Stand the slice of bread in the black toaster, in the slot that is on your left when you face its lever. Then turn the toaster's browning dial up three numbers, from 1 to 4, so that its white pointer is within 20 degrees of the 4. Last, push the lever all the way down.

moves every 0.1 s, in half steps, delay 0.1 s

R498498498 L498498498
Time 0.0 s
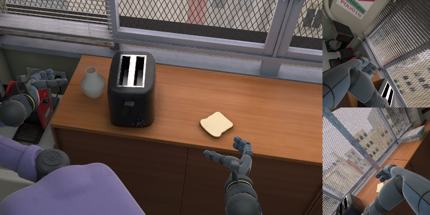C548 R543692396445526580584522550082t517489604i526592607m507592607e570737313 L422696463577513563562461432083t517511604i526408607m507408607e345724432

R498492496 L498492496e497492492
R495478495e495478489 L495480495e491478477
R493460493502500498500e490460483 L493464495e486460466
R493448495e486452486 L493452495502500498500e485446464
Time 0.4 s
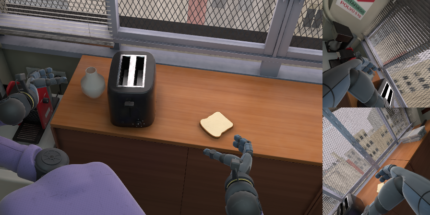C548 R542689395446526580584521550082t517489604i526592607m507592607e570735312 L422693462577513563562461432083t517511604i526408607m507408607e345722430

R498446496e485450490 L496446497e488438467
R500452498e487454490 L498450498e491436475
R500456500e487456490 L500454500e491438479
R500456500e487458490 L500456500e492440481
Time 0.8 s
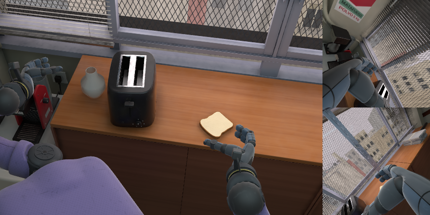C548 R542678395446526580584521550082t517489604i526592607m507592607e567724309 L421682462577512563562461432083t517511604i526408607m507408607e341710423

R500458498e489458491 L500456498e492440483
R500458500e489458491 L500458498e494440485
R502464502e489460489 L502462500e494442485
R502474500e490470487 L502474502500500502500e494448487
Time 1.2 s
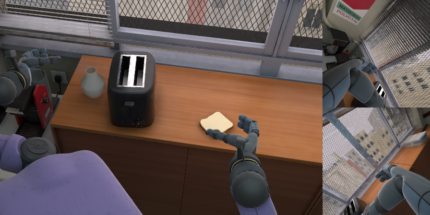C548 R542669395446526580584521550082t517489604i526592607m507592607e564714307 L422673462577512563562461432083t517511604i526408607m507408607e339697418

R502490500500500502500e495486493 L502488500e497470488
hold
hold
R498494498
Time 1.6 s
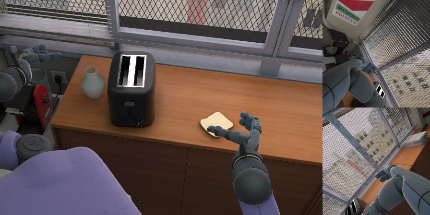C548 R543667396445526580584522550082t517489604i526592607m507592607e563710305 L423671463577513562562461432083t517511604i526408607m507408607e338690416

hold
hold
hold
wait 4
L499498504498504500500e500504518
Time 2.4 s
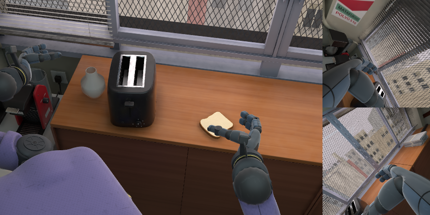C548 R543667396445525580584521550082t517489604i526592607m507592607e563710305 L422671463577513563562461432083t517511604i526408607m507408607e338690416

L499498510498508498500e500514536
L502498518498514498500e500526546
L503500524498520498500
L504500534498526498500
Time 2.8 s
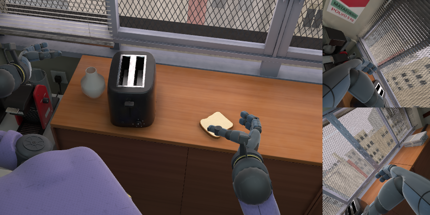C548 R543667396445525580584521550082t517489604i526592607m507592607e563710305 L423671465581514557557460429083t517511604i526408607m507408607e338694422

L507500541498530496500
L512502545498532498500
L516504544500534498500
L524506543504534500500
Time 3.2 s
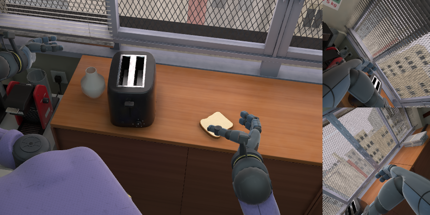C548 R543667396445525580584521550082t517489604i526592607m507592607e563710305 L425672473592513538540457419083t517511604i526408607m507408607e339706435

L532508544506534501500
L539512541508534503500
L547514538512532502500
L559518535517528506500
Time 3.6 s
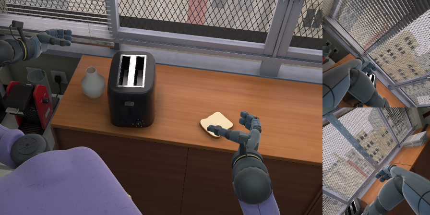C548 R543667396445525580584521550082t517489604i526592607m507592607e563710305 L433674483598513512516461410083t517511604i526408607m507408607e342714444

L568522532521524507500
L578528525524520511500
L583530518526518513500
L588534511528514515500
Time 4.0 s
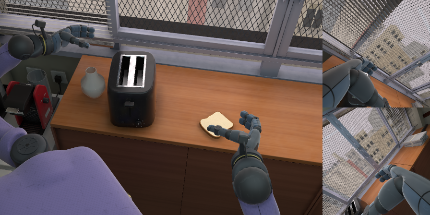C548 R543667396445525580584521550082t517489604i526592607m507592607e563710305 L448680489598518495500475403083t517511604i526408607m507408607e348714453

L590534507530508516500
L591536501531504518500
L590538497529502519500
L590540495529500521500
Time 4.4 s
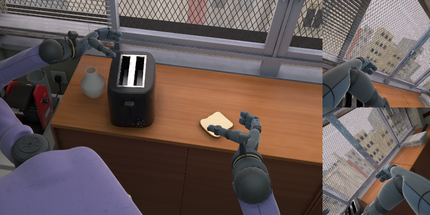C548 R543667396445525580584521550082t517489604i526592607m507592607e563710305 L468688492594532493493497400083t517511604i526408607m507408607e360713465

L590540493529498523500
L590542491529498523500e606522555
L588544491527496523500e606518543
L588544491527496523500e609520535
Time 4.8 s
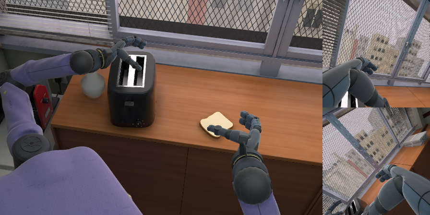C548 R543667396445525580584521550082t517489604i526592607m507592607e563710305 L488699491588548501492517402083t517511604i526408607m507408607e381717479

L588548491527496525500e612518524
L588550491525496525500
L585552489525494525500
L586556491524494527500
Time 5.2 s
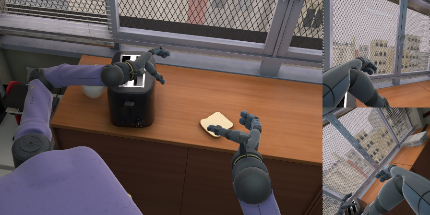C548 R543667396445525580584521550082t517489604i526592607m507592607e563710304 L507710490577562515490535407083t517511604i526408607m507408607e404720484

L586556493524496527500
L586558495522498528500e595508486
L584562496522498528500e592506480
L580562498519498526500e590510475
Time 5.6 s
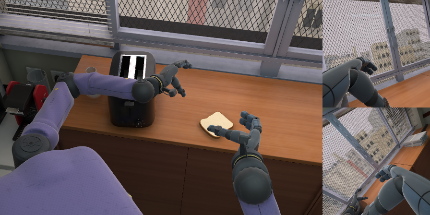C548 R543667396445525580584521550082t517489604i526592607m507592607e563710304 L526724489562573529483548414083t517511604i526408607m507408607e426724483

L581566502517500526500e583514472
L579568506517502526500e580516466
L575570507517502526500e576514462
L570570509515502524500e571514459
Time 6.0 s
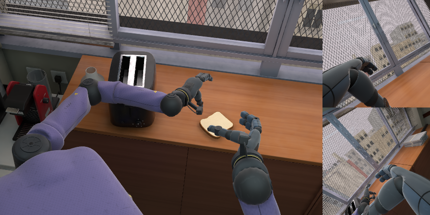C548 R543667396445525580584522550082t517489604i526592607m507592607e563710305 L544739490547579540473555421083t517511604i526408607m507408607e444726477

L564568512513504521500e567518455
L554558511510506517500e555516459
L540546511508504515500
L527532509505502509500
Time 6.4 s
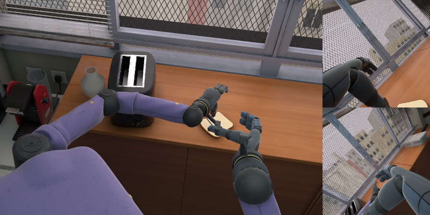C548 R543667396445525580584521550082t517489604i526592607m507592607e563710305 L559754492534581547461558428083t517511604i526408607m507408607e458729468

L517520504503502506500
L506508501
hold
hold
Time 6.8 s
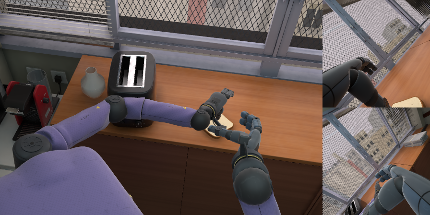C548 R543667396445525580584521550082t517489604i526592607m507592607e563710304 L563760494530582549457557430083t517511604i526408607m507408607e463731464

hold
hold
L496496500
L494494499
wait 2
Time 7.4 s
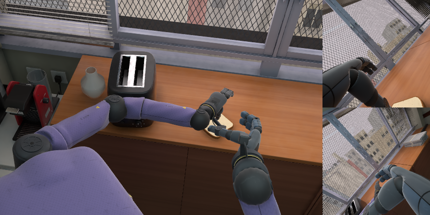C548 R543667396445525580584521550082t517489604i526592607m507592607e563710304 L563759494530582549457557430083t517511604i526408607m507408607e463731464

L498498500
hold
L498504502
L499514506
L501528512
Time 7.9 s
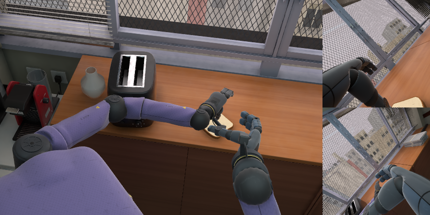C548 R543667396445525580584521550082t517489604i526592607m507592607e563710305 L563760494530582549457557430083t517511604i526408607m507408607e463731464

L505544522
L503552524
L502546518
L499536510
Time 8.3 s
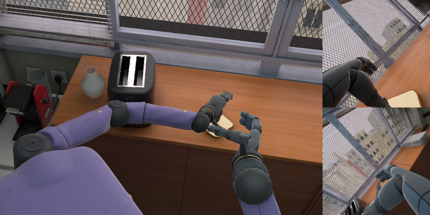C548 R543667396445525580584521550082t517489604i526592607m507592607e563710305 L564769498530582549457557430083t517511604i526408607m507408607e464736461

L499526504
L498518498
L497510492
L494504485e502498498
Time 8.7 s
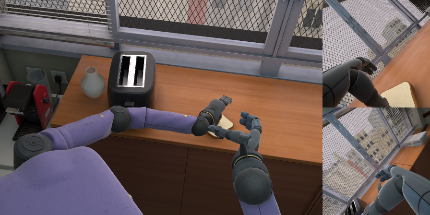C548 R543667396445525580584521550082t517489604i526592607m507592607e563710305 L565776500530582549457557430083t517511604i526408607m507408607e465739459

L493500473
L491496461
L490498455
L490498453
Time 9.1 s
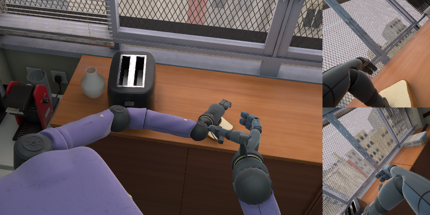C548 R543667396445525580584521550082t517489604i526592607m507592607e563710305 L564777494530582549457557430083t517510604i526408607m507408607e465739460

L490498451t501502499
L490498451
L490498455
L491498463
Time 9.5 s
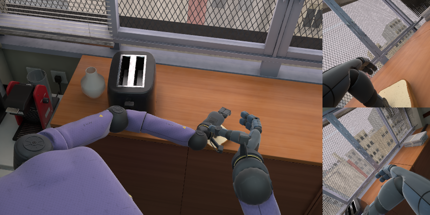C548 R543667396445525580584521550082t517489604i526592607m507592607e563710305 L562777484530582549457558430083t517510604i526408607m507408607e464740460

L495496472t502502500
L496490482
L497484490t501502499
L498480496t499502499
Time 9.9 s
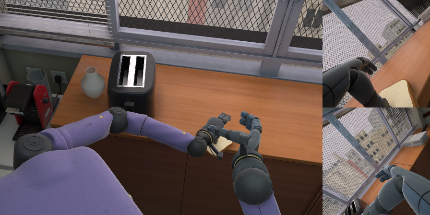C548 R543667396445525580584521550082t517489604i526592607m507592607e563710305 L561776478530582549457557430083t518511604i526408607m507408607e464741460

L498480500t498500500
L498484500e502488502
hold
hold
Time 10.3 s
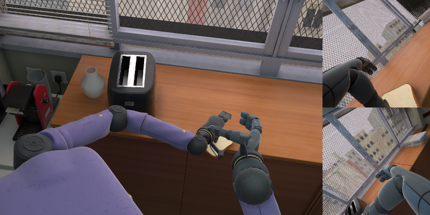C548 R543667396445525580584521550082t517489604i526592607m507592607e563710305 L561773477530582549457557430083t517512604i526408607m507408607e464739461

Lt500499500
hold
L493496495502500498500t500488502i500512500m500512500
L486496486505500495500t500490502
L476496471511500493500t500491501i500512500m500512500
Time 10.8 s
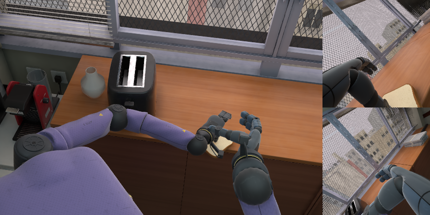C548 R543667396445525580584521550082t517489604i526592607m507592607e563710305 L561773477531582549457558431083t517509604i526410607m507410607e464739461

L466494454519500490500t500494500i500504500m500504500
L459496443523500487500t500496500i500504500m500504500
L456498439524500485500t500499500i500501500m500501500e495516495
L461506444526500485500t500494501i500506500m500503500e502518488
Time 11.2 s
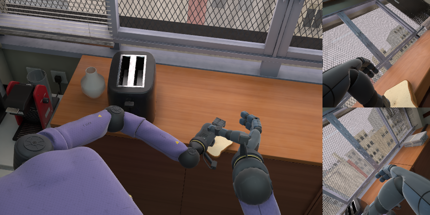C548 R543667396445525580584521551082t517489604i526592607m507592607e563710305 L554772468537572559462569439062t517499606i526421607m507421607e461742462

L468520452526500485500t500499500i500500499m500500499e506528481
L475540463526500485500t500494500i500504500m500502500e507538473
L483554476526500485500t500502500i500499500m500499500e510544467
L488556485524500485500t500501499e505548463
